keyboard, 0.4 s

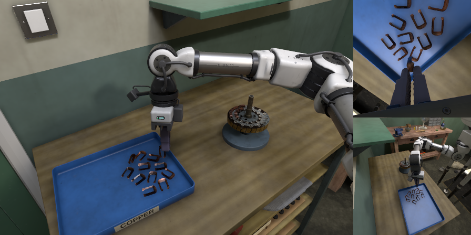R -47 411 452, -3 98 -18, 10 18 98, 7. Base. Camera 522, -3 58 81, 100 5 0

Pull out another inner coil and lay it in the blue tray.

> a62 f36 s52 k11 x7
